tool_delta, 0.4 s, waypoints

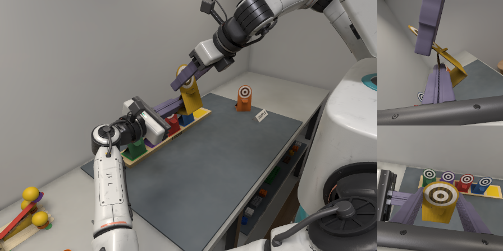R -12 254 634, -54 71 45, 64 0 77, 67. L -21 314 632, 64 -1 77, 71 37 -59, 0. Base. Camera 1412, 0 53 84, 100 1 0

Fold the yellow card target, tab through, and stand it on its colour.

R499500506500500501494 L500500500501500520500 B500500500
